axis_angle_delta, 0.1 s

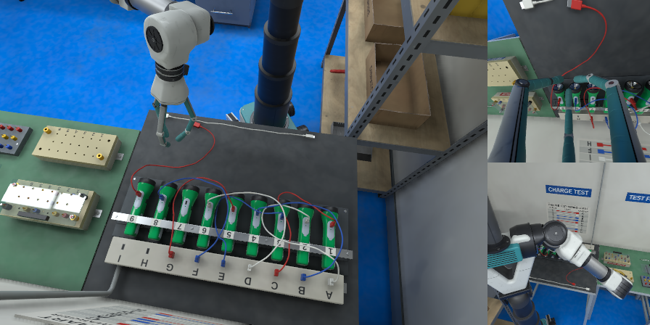R 240 -463 932, 15 -27 -95, 93 36 5, 25, tips 0 -19 200, 16 9 200, -16 9 200. Base. Camera 668 -429 1594, -39 16 -91, 40 92 0

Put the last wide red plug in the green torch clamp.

position: -2.5 3.8 -1.3; rotation: -0.40 0.74 0.54 12.9; gripper: 2.5; thumb: 0.0 0.0 0.0; index: 0.0 0.0 0.0; middle: 0.0 0.0 0.0
base: 0.0 0.0 0.0
